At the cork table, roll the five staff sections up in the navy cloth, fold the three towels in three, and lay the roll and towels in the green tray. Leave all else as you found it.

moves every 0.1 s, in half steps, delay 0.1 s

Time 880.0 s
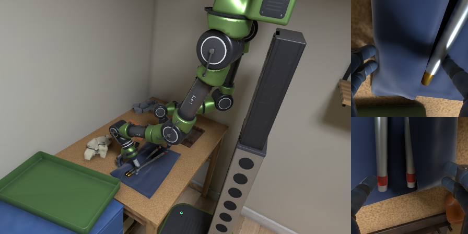C531 R501718520479597513416475549087t500447646i512552647m488552647e581638533 L463727479497600501586503449088t500554646i512448646m488448646e515634445

R507532496503500506500
R497530503
R489518509
R479508513
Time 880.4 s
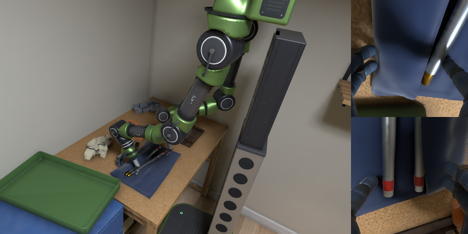C531 R503723520477596515417472549087t500447646i512552647m488552647e582638533 L463727479497600501586503449088t500554646i512448646m488448646e515634445

R472504517499500499500
R469502517
R473500516497500497500
R480500511
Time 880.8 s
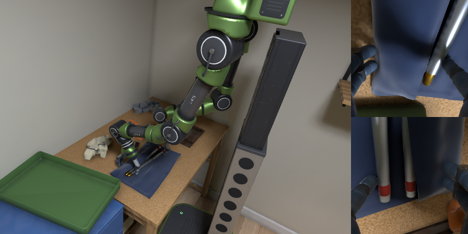C531 R498724522477596514417473549088t500447646i512552647m488552647e578638532 L463727479497600501586503449088t500554646i512448646m488448646e515634445

R489500509
hold
R499498501
hold
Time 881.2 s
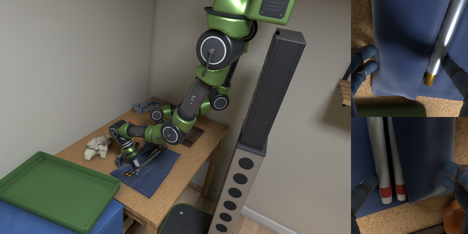C531 R495724524478597513417474549088t500447646i512552647m488552647e574637532 L463727479497600501586503449088t500554646i512448646m488448646e515634445

hold
R500500500500500497500t500495500i500505500m500505500 Lt500504500i500496500m500496500
R499500501499500496500t500488500i500512500m500512500 L500500500
R494502503496500493500 L499500501500500497500
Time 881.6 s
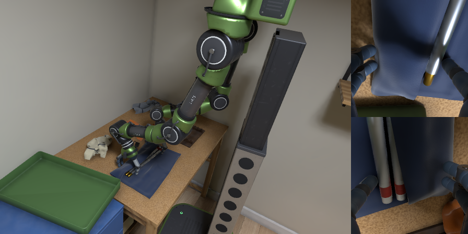C531 R495724524478597513417475549093t500444646i512554647m488555647e573637532 L463727479497600501586503449092t500555646i512447647m488446647e515634445

R492504506493500487500 L499502501499500496500
R487506507490500484500 L499502501497500494500i500499500
R486508509490500482500 L499502501
R484508510489500480500 L497500503497500497500
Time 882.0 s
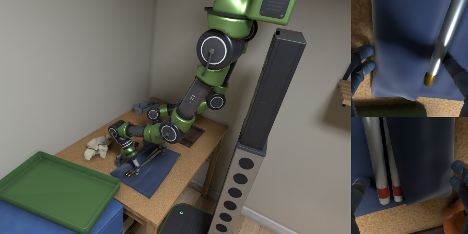C531 R494725525484598510415482550111t500435646i512563647m488563647e568637532 L463728480499600501586501449096t500557646i512445647m488445646e513633447

R486508509489500480500 L499500501
R489508509490500482500
R493508504490500484500
R497506503494502489500 L501500499499500499500
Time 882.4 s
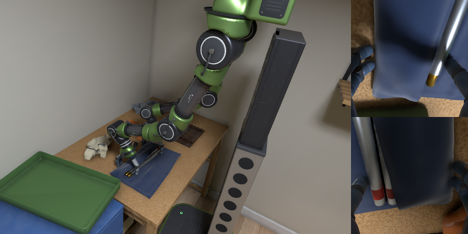C531 R491727526497600502414496550111t500435646i512563647m488564647e555634533 L462728480501600499586499449096t500557646i512444647m488445646e511632448

R499502501496502493500
R501500501499500496500
L503498500
hold
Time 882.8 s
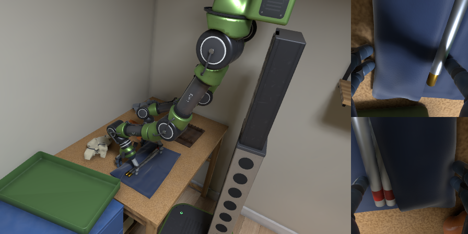C531 R491728527501600500414501551111t500435646i512563647m488564647e552633533 L462728480501600499586498449096t500557646i512444647m488445646e510632448

hold
hold
Rt500505500i500494500m500495500 Lt500495500i500506500m500506500
R500500500t500511500i500488500m500489500 Lt500489500i500512500m500512500
